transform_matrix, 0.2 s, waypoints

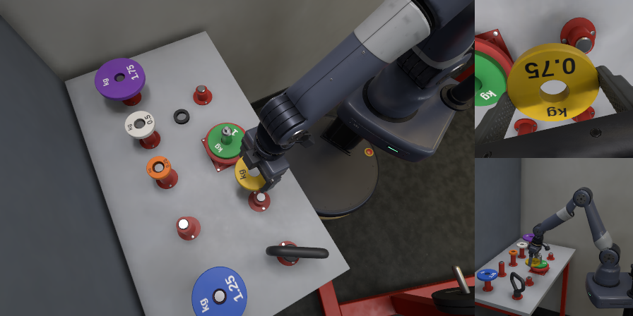R 494 -182 937, 16 -6 -99, 40 91 1, 94. Base. Camera 693 -107 1558, -30 -19 -93, -60 80 3
matrix: -0.901 0.404 0.159 0.494 0.399 0.915 -0.064 -0.182 -0.171 0.006 -0.985 0.937; gripper: 0.094
base: 0.000 0.000 0.000

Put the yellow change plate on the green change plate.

matrix: -0.863 0.482 0.152 0.476 0.476 0.876 -0.078 -0.226 -0.171 0.005 -0.985 0.954; gripper: 0.084
